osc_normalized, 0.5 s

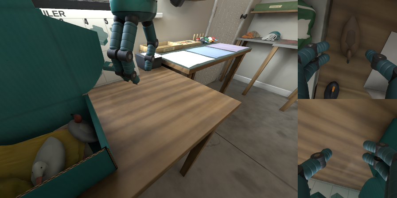R 409 -46 148, -1 0 -100, -74 68 0, 51, tips 0 -34 145, 12 33 146, -12 33 147. L 624 450 80, 5 5 -100, 59 -81 -1, 60, tips 0 39 146, 12 -37 147, -12 -38 147. Base. Head -12 38. Camera 189 -18 238, 77 -16 -61, -21 -98 0

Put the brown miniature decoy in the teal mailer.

[0.000, 0.000, 0.000, 0.000, 0.000, 0.000, 0.19, 0.000, 0.000, 0.000, 0.000, 0.000, 0.000, 0.000, 0.000, 0.000, 0.002, -0.019, -0.054, -0.004, 0.019, -0.020, 0.02, 0.000, 0.000, 0.000, 0.000, -0.010, 0.000, 0.000, 0.000, 0.000, 0.000, 0.000, 0.000, 0.000, 0.000]
